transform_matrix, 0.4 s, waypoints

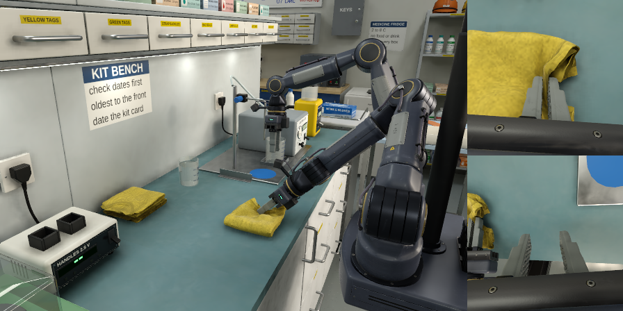R 484 -195 164, -6 17 -98, 3 -98 -17, 34. L 440 8 21, 70 11 -71, 0 -99 -15, 6. Base. Camera 54 953 567, 44 -84 -33, -89 -46 1
right matrix: 0.998 0.033 -0.061 0.484 0.043 -0.984 0.172 -0.195 -0.054 -0.174 -0.983 0.164; gripper: 0.034
left matrix: 0.716 -0.003 0.698 0.440 -0.110 -0.988 0.109 0.008 0.689 -0.155 -0.708 0.021; gripper: 0.006
base: 0.000 0.000 0.000

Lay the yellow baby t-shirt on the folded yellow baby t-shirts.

left matrix: 0.720 -0.004 0.694 0.454 0.075 -0.994 -0.083 0.060 0.690 0.112 -0.715 0.150; gripper: 0.007
